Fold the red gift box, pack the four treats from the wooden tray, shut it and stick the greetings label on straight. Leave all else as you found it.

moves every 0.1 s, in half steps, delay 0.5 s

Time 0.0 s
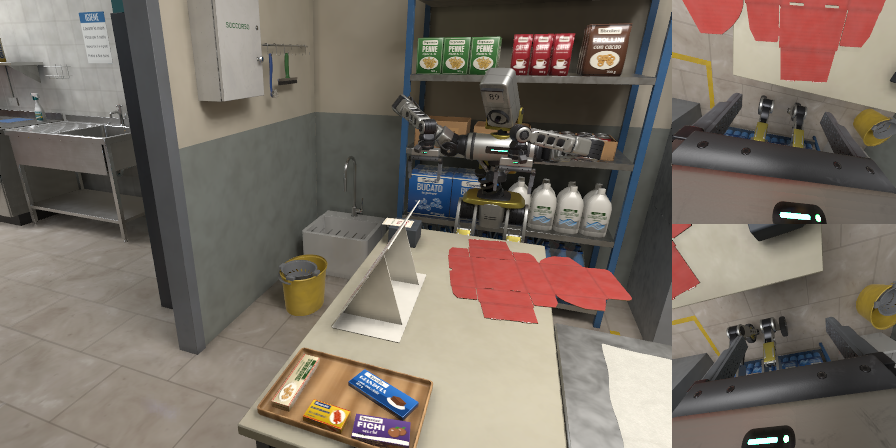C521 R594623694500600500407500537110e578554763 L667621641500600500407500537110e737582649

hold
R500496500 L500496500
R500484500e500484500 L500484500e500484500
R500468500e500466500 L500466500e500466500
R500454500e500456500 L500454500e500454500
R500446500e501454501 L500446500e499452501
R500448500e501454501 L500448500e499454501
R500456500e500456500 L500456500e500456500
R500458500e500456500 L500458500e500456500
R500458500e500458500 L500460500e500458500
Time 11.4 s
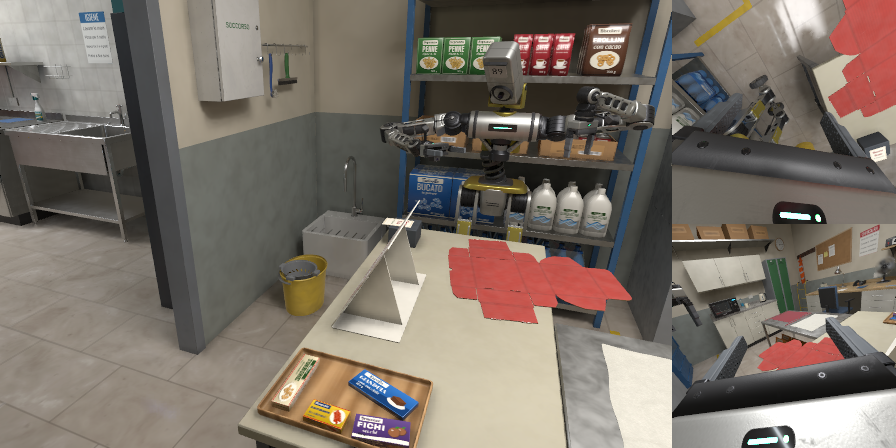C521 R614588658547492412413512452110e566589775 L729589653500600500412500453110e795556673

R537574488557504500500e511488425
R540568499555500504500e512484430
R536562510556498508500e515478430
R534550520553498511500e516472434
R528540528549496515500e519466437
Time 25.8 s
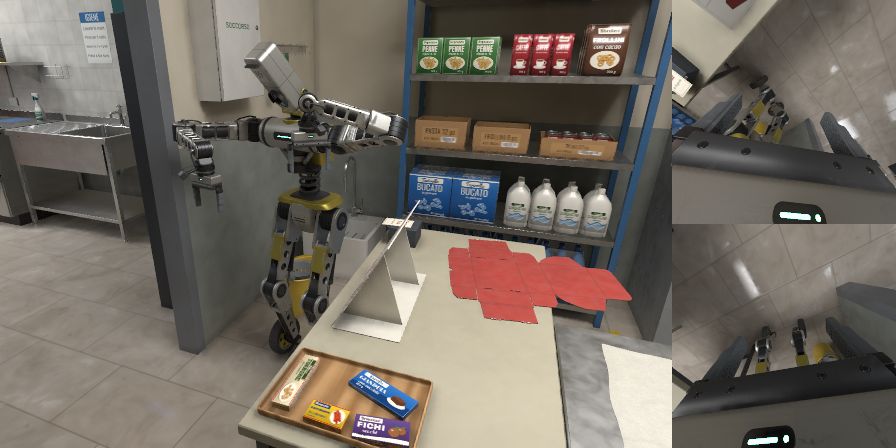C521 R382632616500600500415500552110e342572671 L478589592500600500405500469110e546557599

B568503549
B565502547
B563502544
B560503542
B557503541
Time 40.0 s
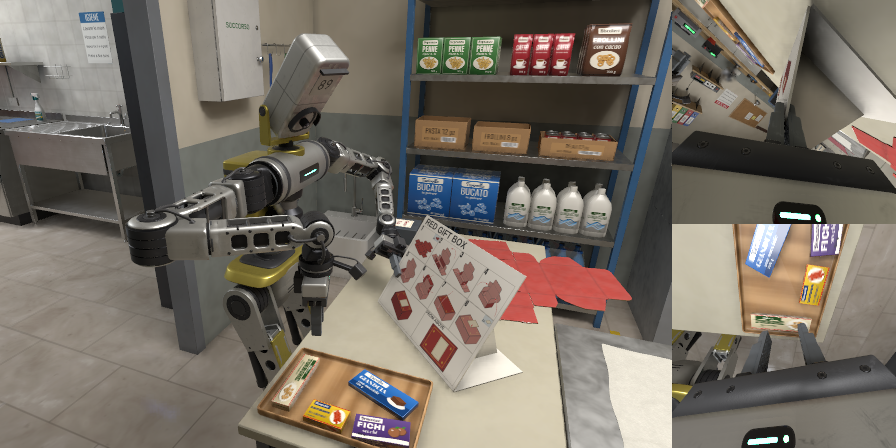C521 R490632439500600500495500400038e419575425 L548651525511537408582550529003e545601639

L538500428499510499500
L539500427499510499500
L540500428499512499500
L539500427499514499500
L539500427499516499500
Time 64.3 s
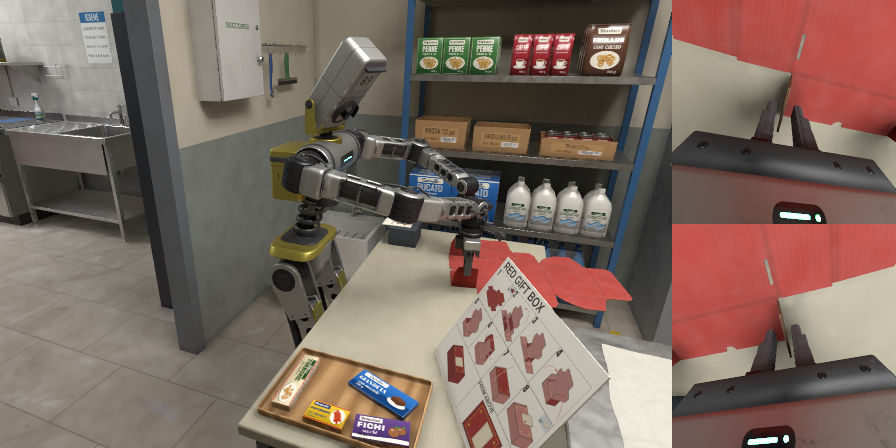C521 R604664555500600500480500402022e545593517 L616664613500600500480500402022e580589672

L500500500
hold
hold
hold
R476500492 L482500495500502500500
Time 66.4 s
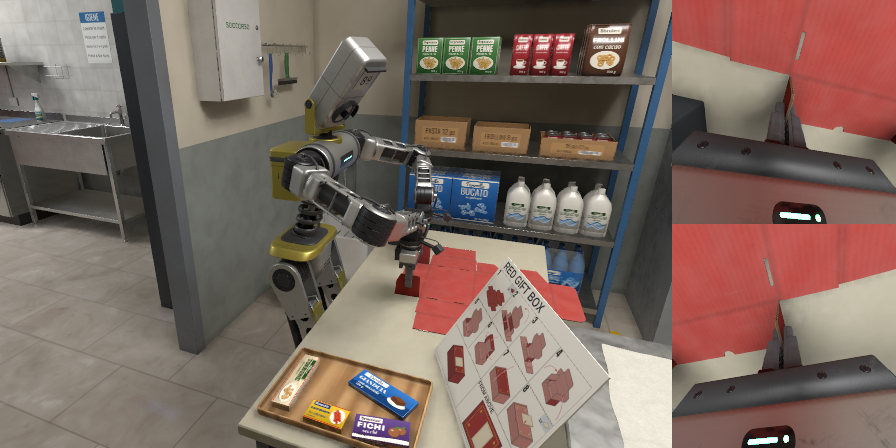C521 R551666541501600501467501406002e519591478 L571666596500600499467500406002e581594666

hold
R500500500499500501525 L503500503501500499525
hold
hold
hold
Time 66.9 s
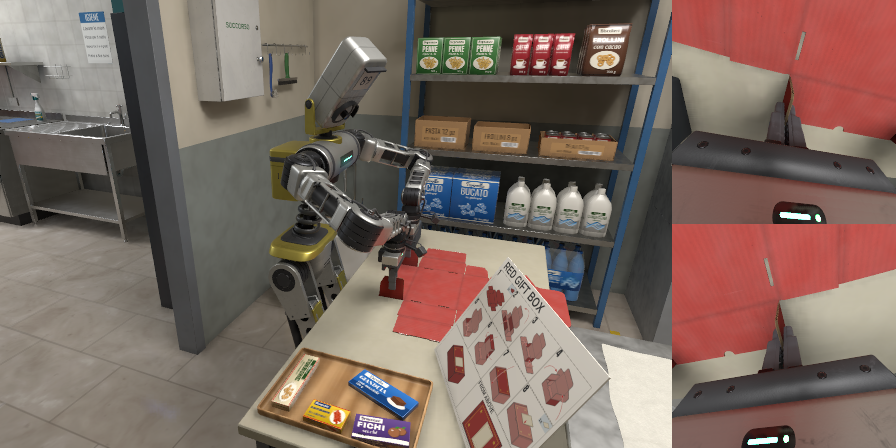C521 R543666538501600501465501406002e514592475 L564666594500600499465499406002e582596663

R501496501 L499496499
R500474500e504480499 L499474499
R500450500 L500450500
R501438499 L500438500
R500442500 L500442500
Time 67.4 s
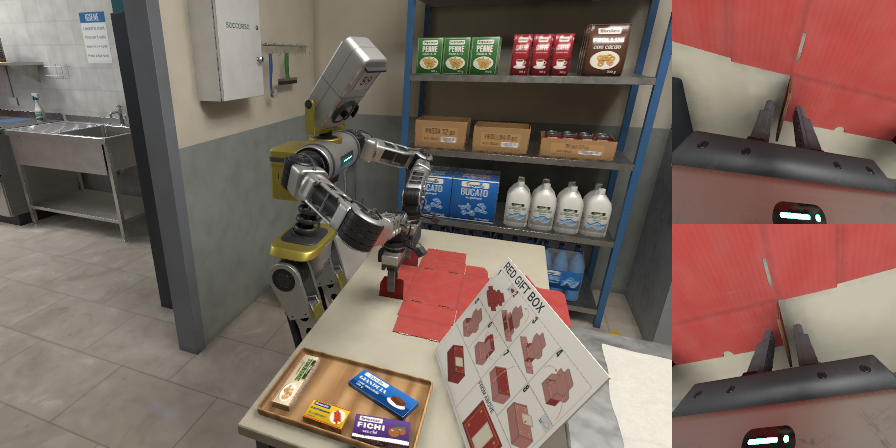C521 R543666538500600500465500406027e514592475 L564666594500600500465500406027e582596663

R500464500 L499464501
R500488500
hold
L501500499
R506500495 L508500500
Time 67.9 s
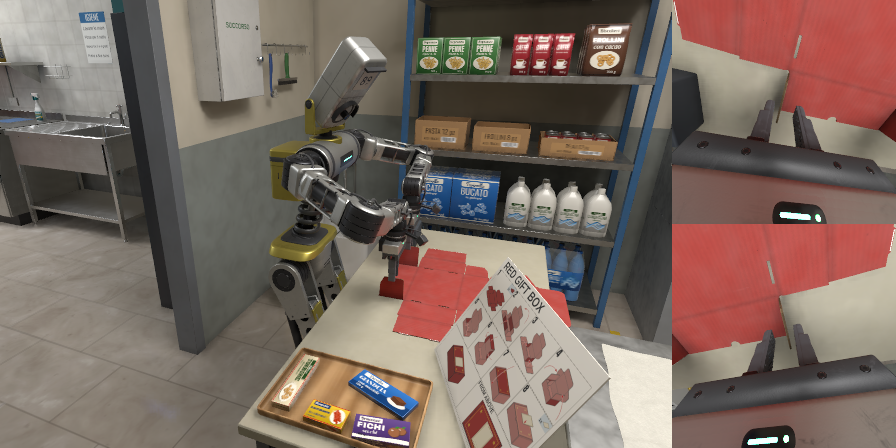C521 R543655538500600500465500406027e514586474 L564655594500600499465500406027e583592663

R529500466 L544500506
R556500436 L583500511e495480524
R569502421 L603502512
R571506420 L607506511
R570512423e500494500 L606512507
R574518427499500499489 L605518505500500500489
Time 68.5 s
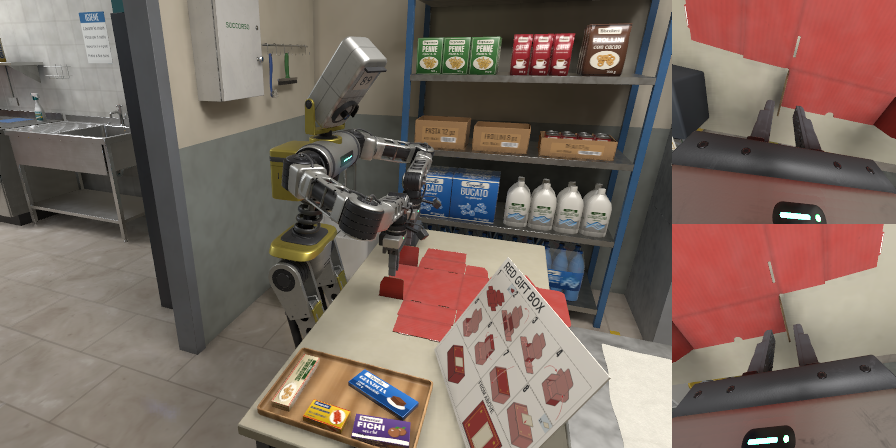C521 R543652538500600500465500406027e514584473 L564652594500600500465500406027e583590664

R577524433499500499500 L602526499
R577532439500500500491 L601532495500500500482
R579540442 L598538489e512510454
R578544446499500499493 L593542486500500497494
R569542454 L583542487
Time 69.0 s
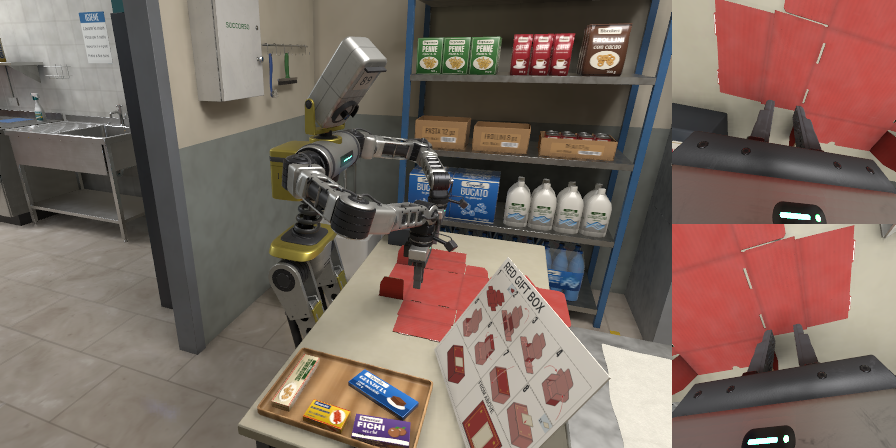C521 R560653519500600501465500406027e509582470 L590653597500600500465500406027e582587668

R557536465 L566536489
R534520480 L539520492
hold
R501500501
hold
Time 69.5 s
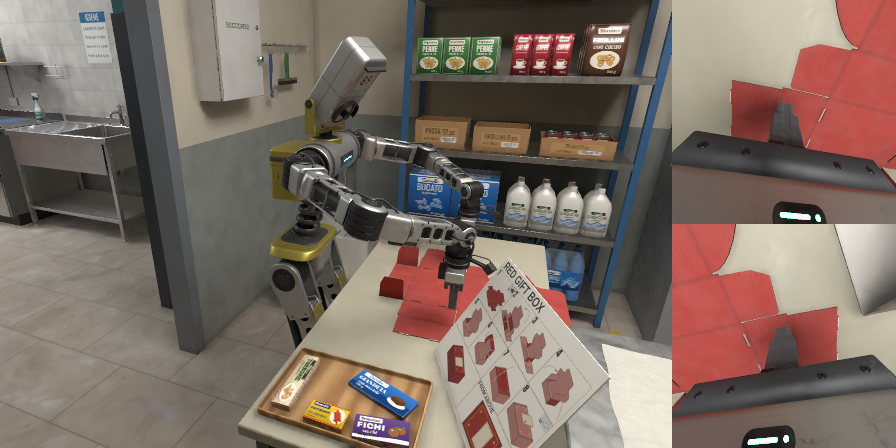C521 R581662502500600501465500406000e518586476 L616662596499600500465500406000e585590658

R501504501 L500504500
R500520503 L501520499
R500536503 L500536497
R501538504 L499538496
R503530503 L499530496
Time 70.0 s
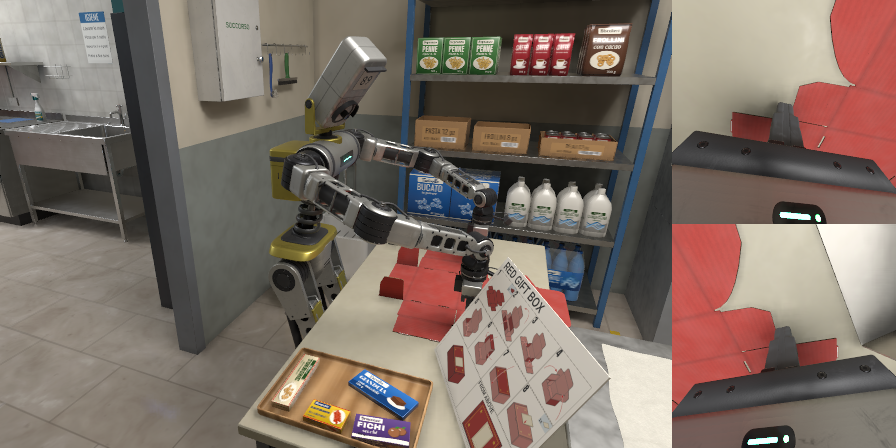C521 R589667497500600500465500406000e522590481 L626667595500600500465500406000e585593652

R503516506 L497518494
R503504506e510496505 L498504491
R502500509 L496500490
R504500510 L496500490
hold
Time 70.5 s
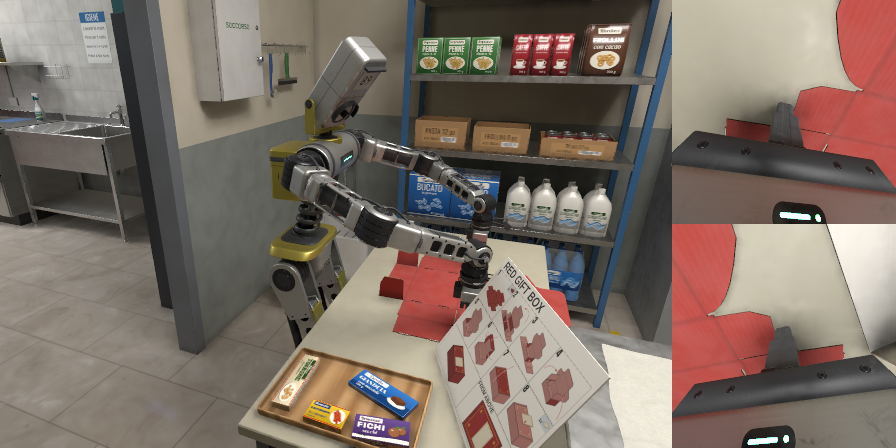C521 R589673498500600500465500406000e523593482 L626673594500600500465500406000e585596650

R504498507 L497498494499502501500
R504494507 L497496494
R502490509 L499490493
R502482509 L498480491
R504476510 L496474490
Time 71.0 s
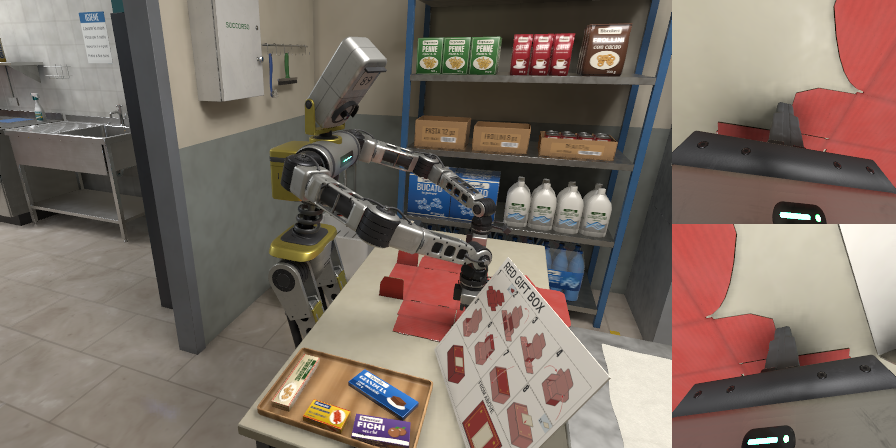C521 R590675499500600499465500406000e525593483 L625675593500600500465500406000e585597648

R505470512 L494470487e506480500
R505468514 L495470486
R508470517 L494470484
R507472520 L491472481
R507474523 L491474478
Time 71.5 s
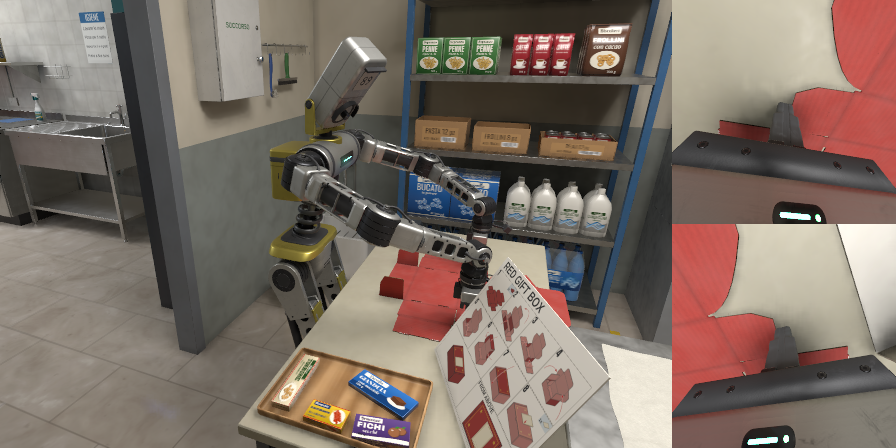C521 R590673499500600499465499406000e525592483 L625673593500600501465501406000e585596648

R507476520 L493476480
R502484509 L496484493
R496494493 L502494509
R491516478 L509516522
R490540471 L511540527
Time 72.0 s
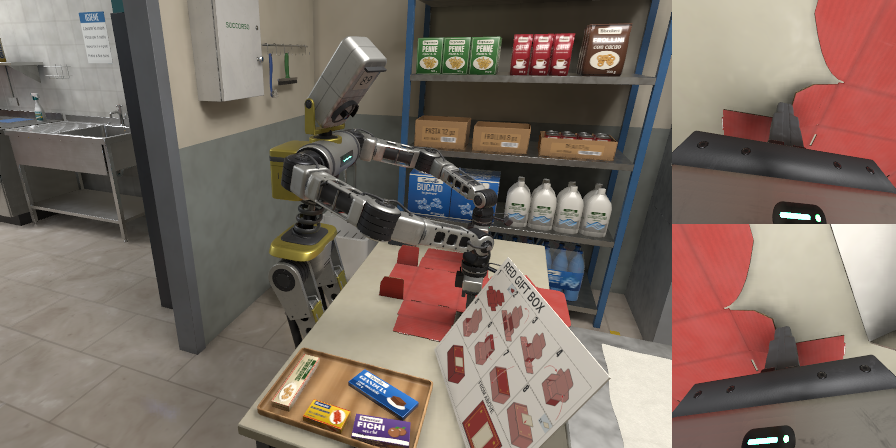C521 R591664502500600499465499407000e525588483 L624665590500600501465501406000e586592648

R491556475 L509558525
R494556484 L506556516
R496536493 L504534507
L501512501
hold
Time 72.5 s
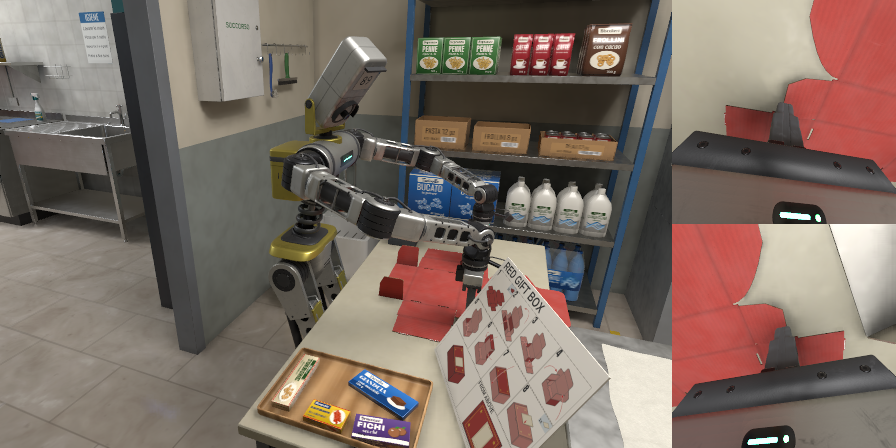C521 R591663502501600500465500406000e524588482 L624663591500600500465500406000e586591649

hold
R502500509 L496500490
R505498517 L492496483
R506486519e513486505 L491484481
R506472516e508480500 L494472484
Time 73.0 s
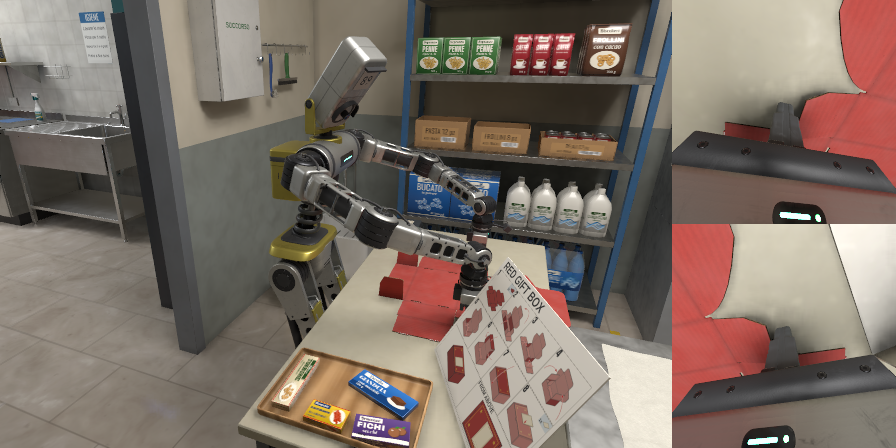C521 R589674498500600500465500406000e523593482 L626674594500600500465500406000e585596649

R509464522 L493466480
R510464526 L490466474e508480488
R511468530 L489470470
R512472535503500500500 L486472464
R518476543513500496500 L482472457488500505500
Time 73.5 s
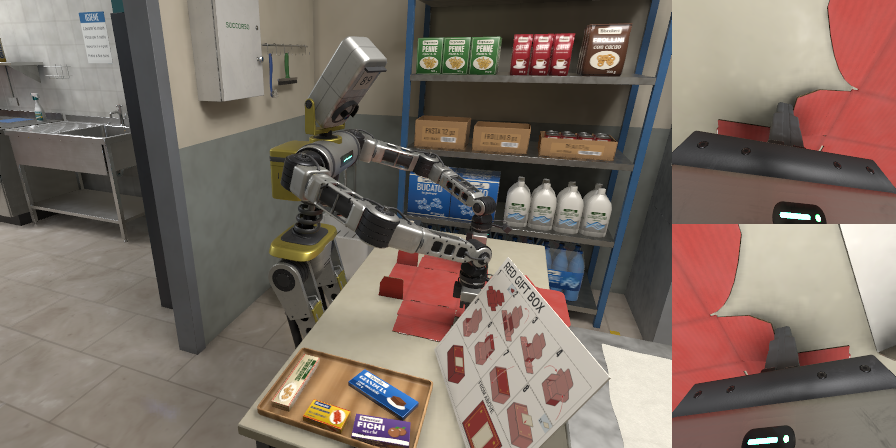C521 R590672500500600500465500406000e524592483 L625673592500600500465500406000e585596648

R520480552520500493500 L480476448478500509500
R520490555522500491500 L480488448478500509500
R519498553519500494500 L479498447481500506500
R520510552513500496500 L479510447488500505500
R520520552 L480520448
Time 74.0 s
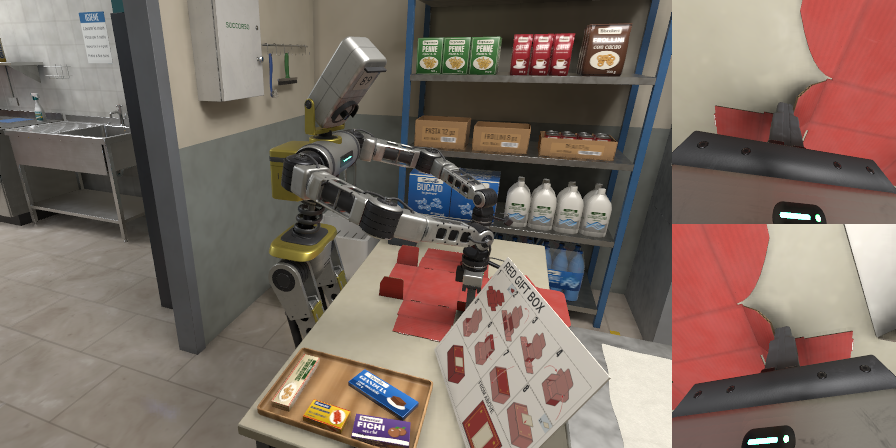C521 R592663506500600500464500407000e527588484 L622664586500600500465500406000e586592646

R518532546e524512532 L482532454
R515540538 L486540461
R511544527 L489544473
R506544519 L492544483e493516477
R502528509 L496528493
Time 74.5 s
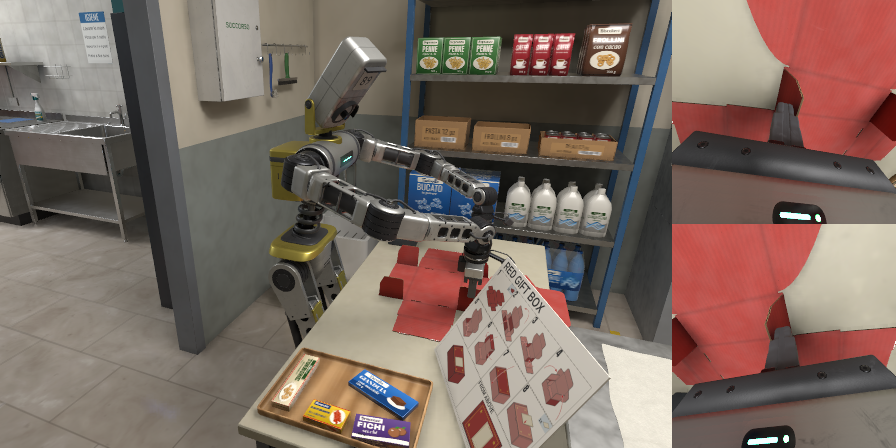C521 R598661520506599516465517408000e528590487 L617661572494599484465483408000e586594643

R500504500497498500500 L500504500
R496470490491498502500 L505468512507500496500
R493440477488500505500 L510440523513500494500
R485430460491502502500 L516430539
R480440448494500503500 L520442552504500499500
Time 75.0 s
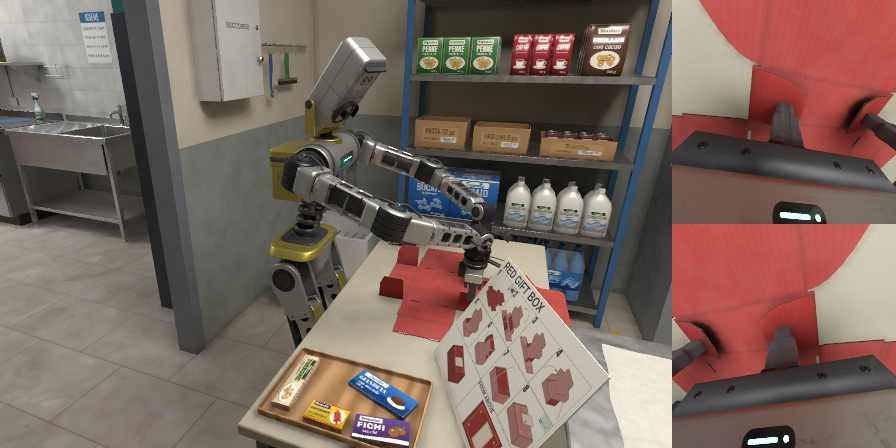C521 R601672529506598516465517408000e534596495 L613672563493599484465483408000e584599633

R478462439488500505500e484466471 L524462559513500496500
R479478444483500508500 L521478556520500493500
R486492464486500505500 L512490535514500495500
hold
R500500500499500501500 L501500501
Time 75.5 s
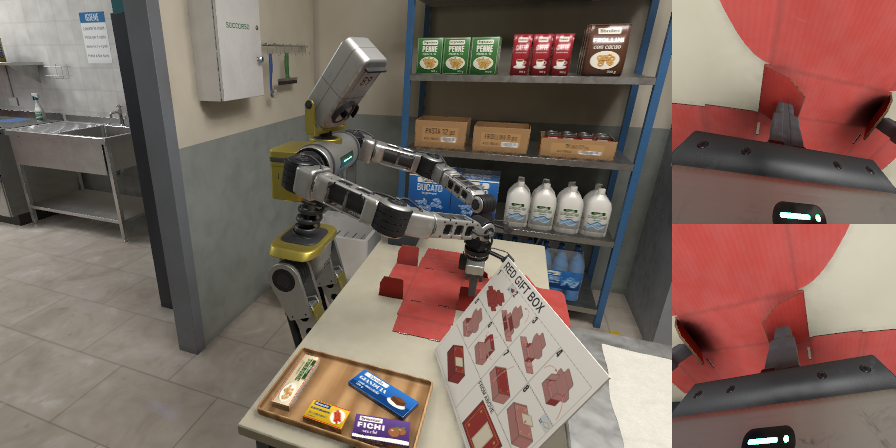C521 R599662525504599510465511407000e533590491 L615662567497599490465489407000e586594636

hold
R497500497 L500500503
R470500473 L497500538e500494538
R440498446 L493500579e496490576
R423500432 L488500603e488490600
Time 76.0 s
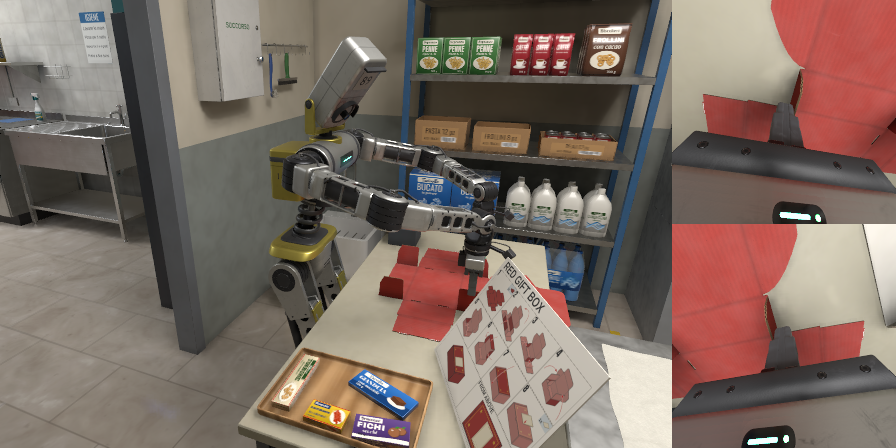C521 R595657514501600500465500406000e530585487 L619656578500600500465500406000e587589642

R418504434 L485504605e481492598
R418512436 L482512602
R418518439 L479520600
R416528446 L474528596
R417536451 L471534591
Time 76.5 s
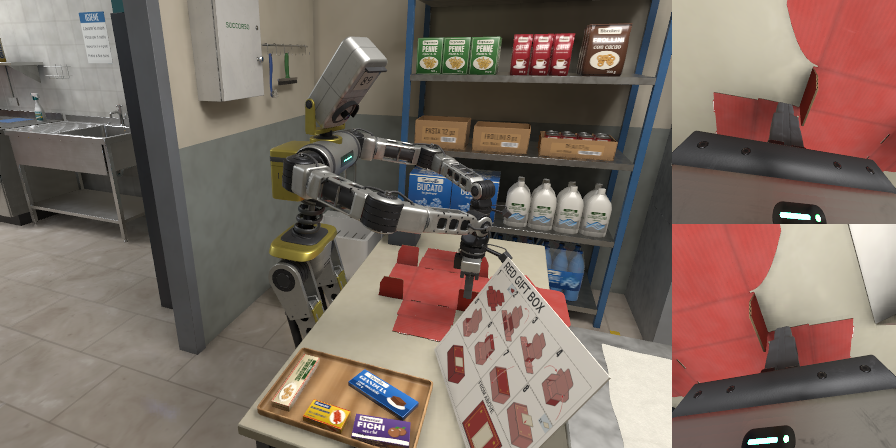C521 R587656506500600500465500406000e520583477 L618656589500600500465500406000e586588655

R424538461 L472536579
R436534469 L476536565
R463522483 L484524539
L494508514
hold
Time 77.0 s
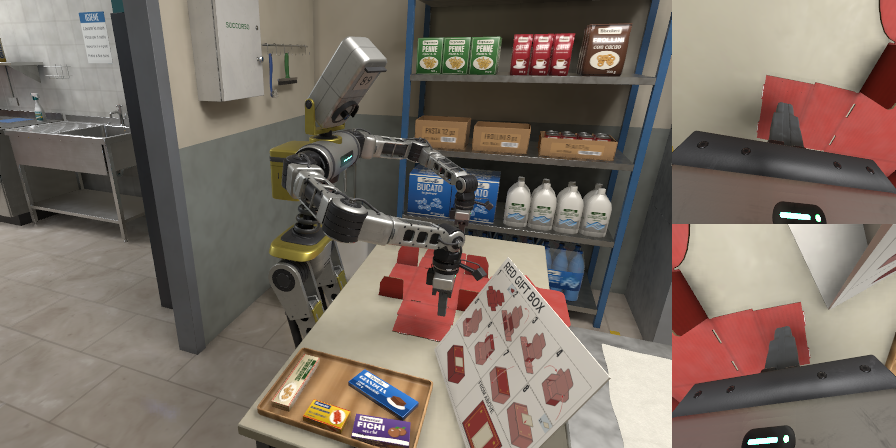C521 R565661490501600500465500406000e498584466 L612661616500600499465499406000e577588679

hold
R500518503 L501518499
R501534504e518508505 L501536499
R501538504 L499540499
R504528507 L499530499
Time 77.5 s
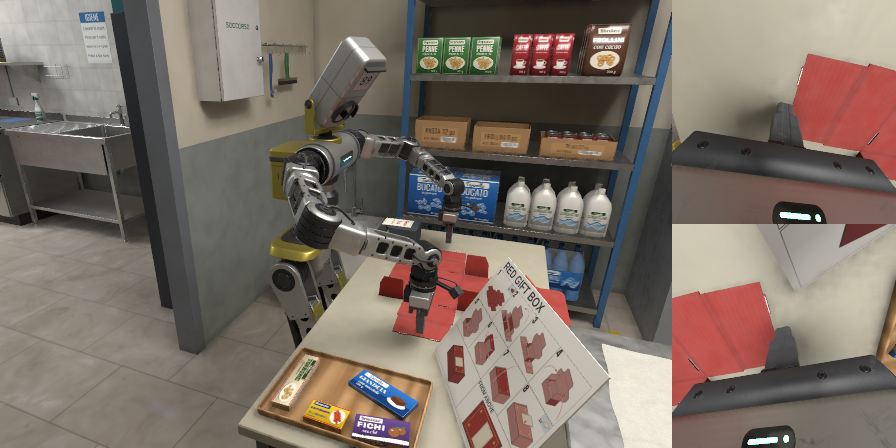C521 R554667485501600500465500406000e490585464 L608667627500600499465499407000e572588685

R501516507 L497516494
R504504507 L496504493
R504500510 L498500491
R504500510 L498500491
hold
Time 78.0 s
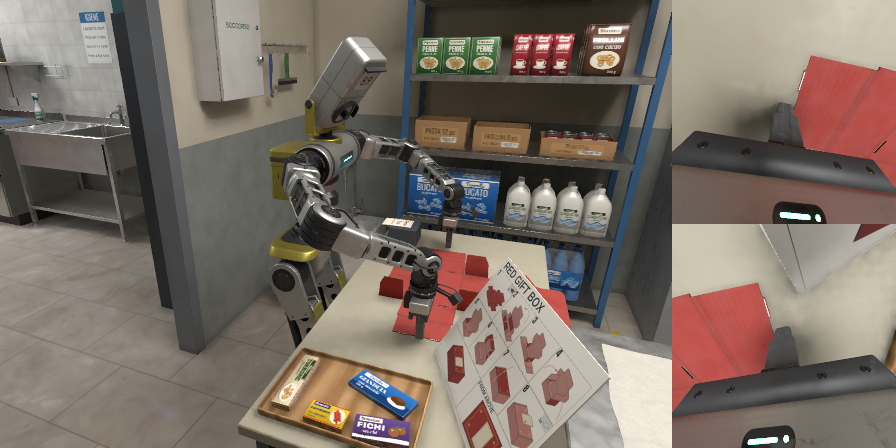C521 R555673485500600500465500406000e493586465 L608673627500600500465500406000e572591684

R503498506 L497498494
R503494506 L497494494
R503488506 L497488494e503490500
R502480509 L498480491
R504472510 L496472490
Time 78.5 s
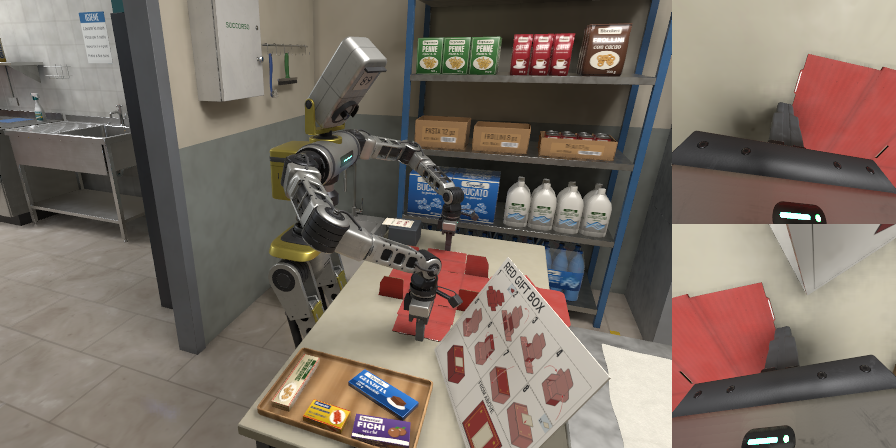C521 R555675487500600499464499407000e494587465 L608675626500600500465500406000e573592682

R505468512 L495468488
R506466516 L494466484
R508466517 L493466480
R509466522 L493468477
R510470523 L491470475
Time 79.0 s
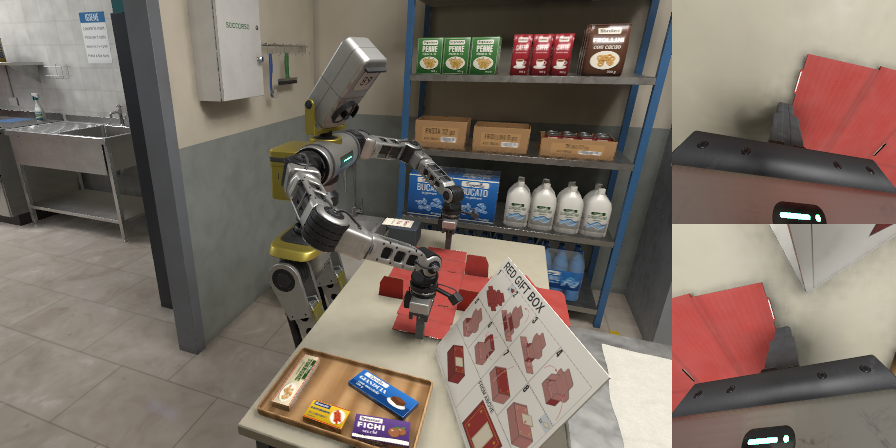C521 R555673487500600499464499407000e494587465 L607673626500600501465501406000e573590683

R510474526 L490472474
R511478527 L489476473
R510480526 L490480474
R505482512 L495484488
R498492491 L504490507
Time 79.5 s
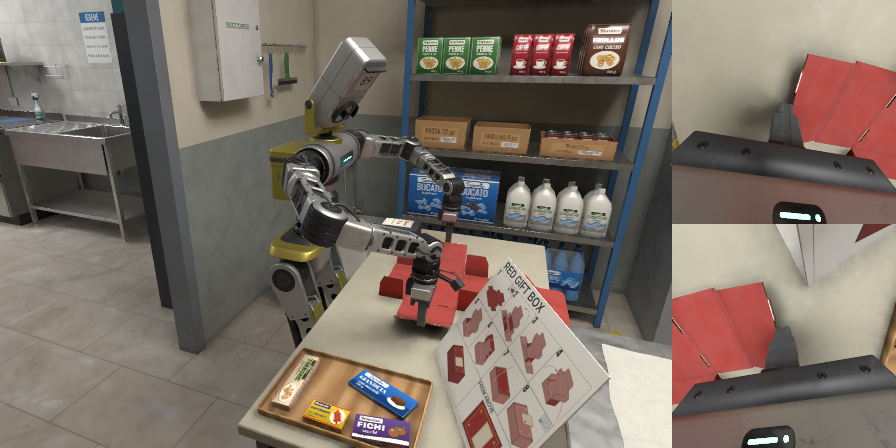C521 R556664490500600499464499407000e493584464 L606664623500600501465501406000e574588683

R486514467 L513512532
R482536457501500499533e476502495 L518534543499500501533
R492540483506500497500 L507540520494500503500
R508534517510500496540 L494534481490500504540
R514532536513500496534 L486532464487500504533
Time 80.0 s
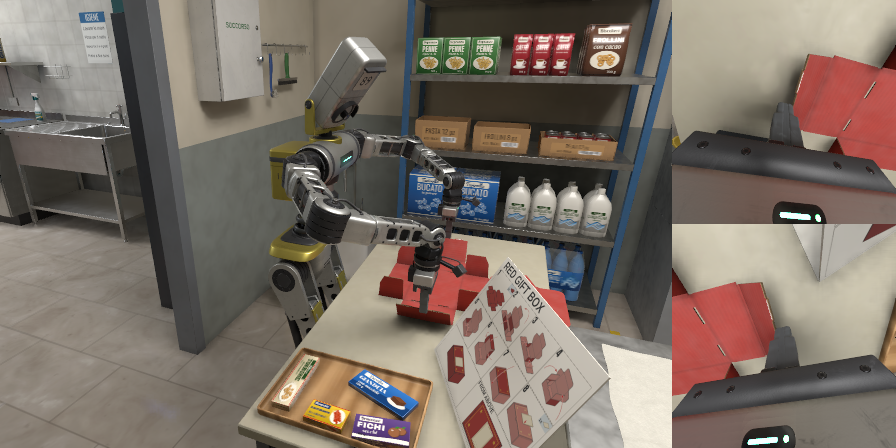C521 R558658494500600499464499407000e495582465 L605658619500600500465500406000e575586682

R515530535512500495500 L486530464487500504500
R510528523507500496500 L490528477e506508489
R504524510 L496526490
R501514501 L500514497
R500504500
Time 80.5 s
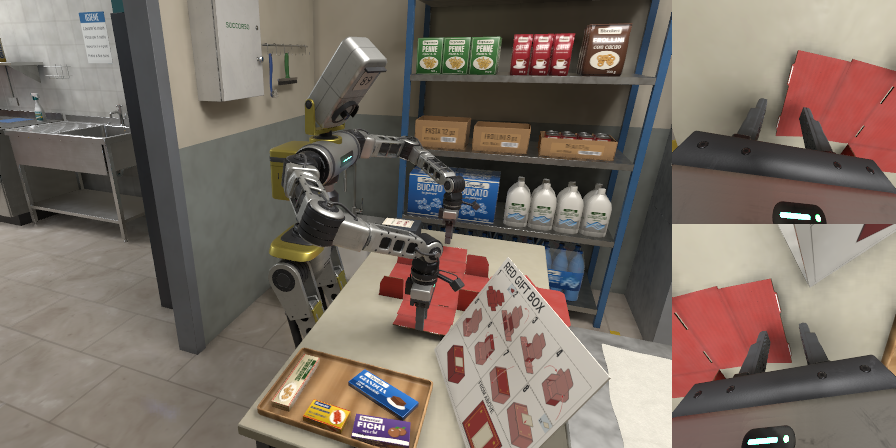C521 R556665490501600504465504407042e492584464 L606665623498600496465496407052e573588684

L499500501
hold
L500502500
R502504509 L499502493
R506504516 L498500486
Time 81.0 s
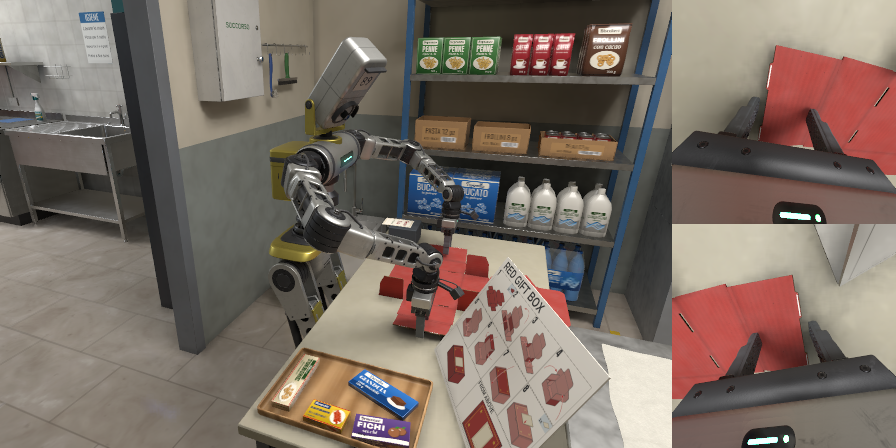C521 R558671495504599509465510407066e495587465 L604672617497599490465490407066e574591682

R506486519 L497484484
R508466517496500501500 L495466486504502499500
R509456522494500503500 L491456478506500497500
R511458527493500504500 L490458471507500496500
R514462533493500504500 L488462465509500498500
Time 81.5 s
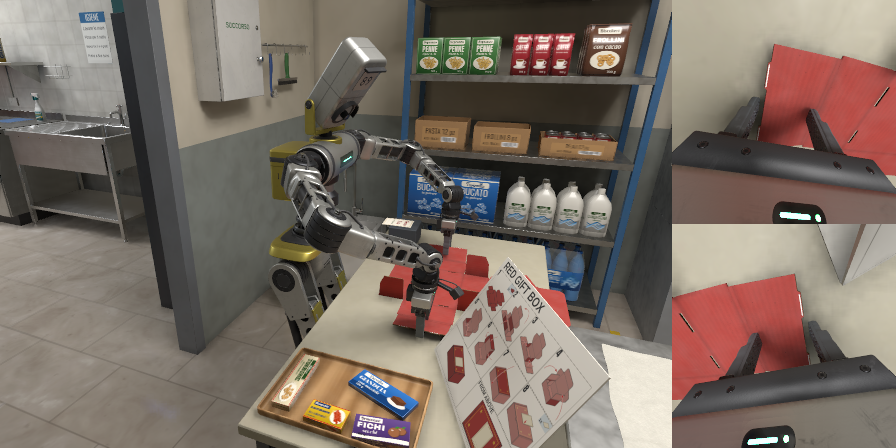C521 R559672497504599509465510407066e496588466 L604672616497599490465490407066e574591681

R516466539491500502477e538484512 L486468461507502499477
R514482536e536486513 L486482464506502497500
R511496530497500500460e526498511 L486498470503500497473
R508508517499500501475 L491508481
R504510510500500500476 L496510490500500500480
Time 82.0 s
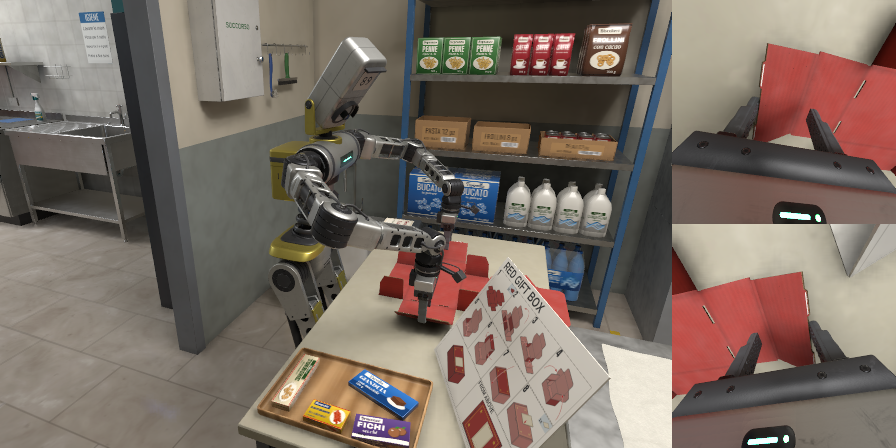C521 R560663502501600504464504407067e499585466 L602663611499600496465496407067e576589679

R501510501500500500500 L500510497
R500508500 L500508497
hold
L499508499
R500508503
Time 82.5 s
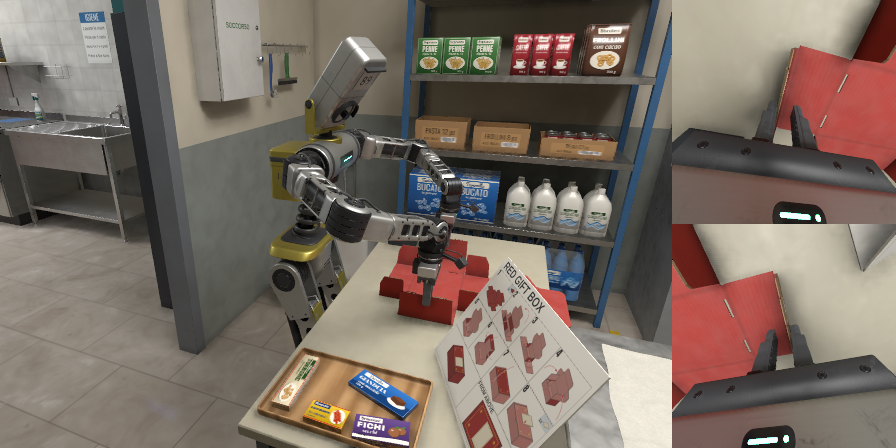C521 R563660509500600499464500407006e506584469 L600660605500600500465500406007e580588672

hold
L500508497
hold
R500506503 L500506497
R501488507 L497486494
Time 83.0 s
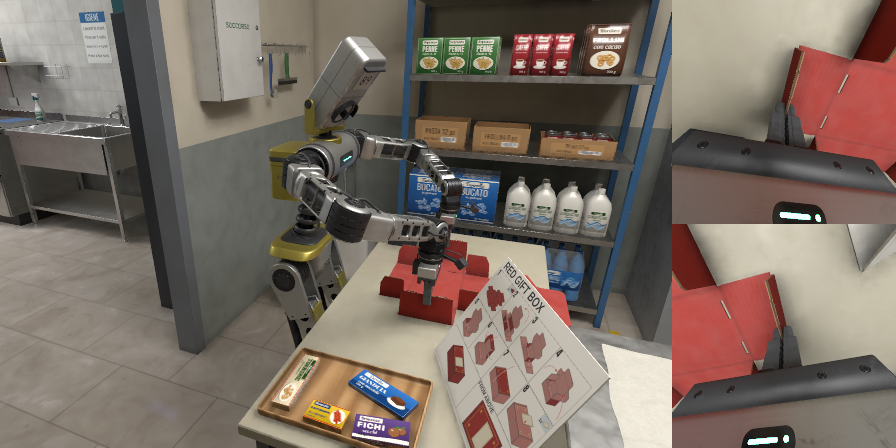C521 R563660508500600499464499407002e507584469 L600660605501600501465501407002e580589672

R504464513 L495464488
R507448520 L493448480
R510448526 L490448474
R514454533 L488452465
R516458542 L485458460e513480475
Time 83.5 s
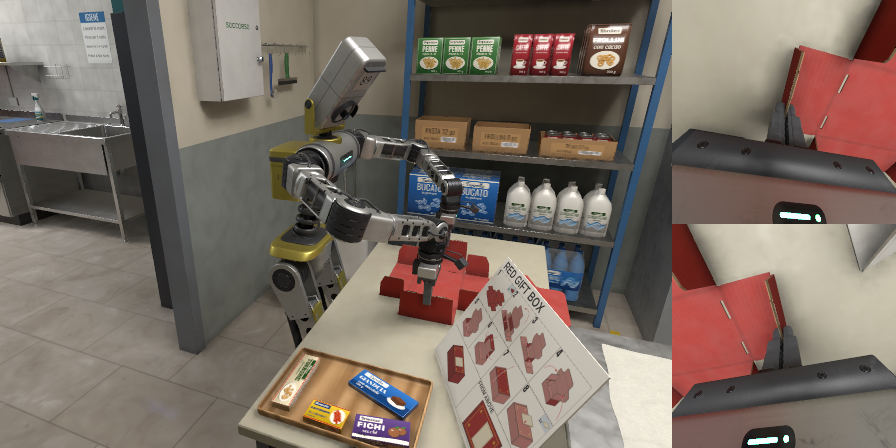C521 R563660508500600499464499407002e507584469 L600660605501600501464501407002e580589672

R519466548 L481468452
R520476552e528490516 L481476450
R520484552e529492517 L480484448
R520492552e532494520 L481492450
R519502548 L484502452
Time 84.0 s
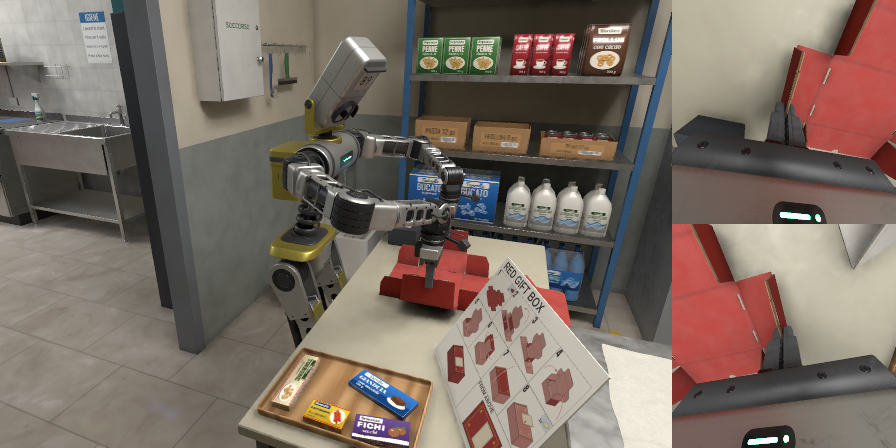C521 R565647514499600497464497407002e511579471 L598647599501600503465503407002e583583668

R516506542 L485504457
R510510529 L490508471
R505514514 L497512484
L499514493
R501516504507498499520 L499514493494500503520
